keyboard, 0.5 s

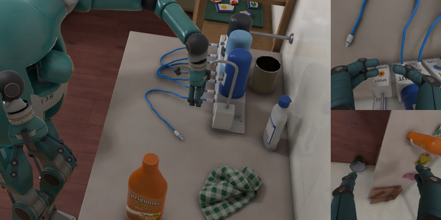R -206 1025 772, 32 90 -28, 94 -25 25, 126, tips 0 -75 146, 12 74 147, -12 74 147. L 233 1223 1258, 16 98 -6, 33 0 94, 26, tips 0 22 129, 12 -21 131, -12 -21 130. Camera 1309, 7 71 70, 100 -9 0

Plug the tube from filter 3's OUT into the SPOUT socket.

L> a59 f17 s72 i3 e34 j1
